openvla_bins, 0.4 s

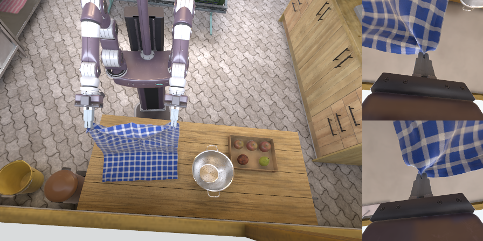R -378 18 778, -4 100 2, 100 4 7, 2. L -32 14 812, -10 99 4, 100 9 3, 2. Camera 1208, 9 -43 -90

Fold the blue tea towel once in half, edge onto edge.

120 113 196 183 131 134 0 120 112 196 183 133 133 0
